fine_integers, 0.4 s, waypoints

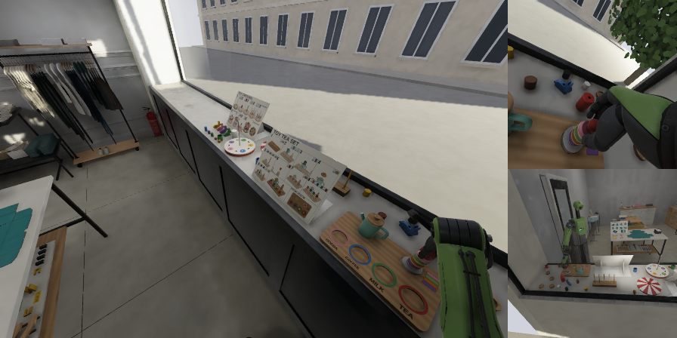R 554 -414 117, 0 0 -100, 58 -81 0, 32, tips 16 23 124, 24 70 126, 7 70 125, -10 40 63. Base. Camera 130 29 672, 73 26 -63, 34 -94 0
55371,-41440,11731,29907,9560,10,3154,1553,2350,12424,2431,6970,12550,687,7038,12486,-979,4006,6333,0,0,0

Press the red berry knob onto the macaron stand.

55384,-41458,12731,29902,9556,13,3237,1571,2232,12430,2442,7052,12550,685,7056,12483,-980,4043,6525,1,-1,-2
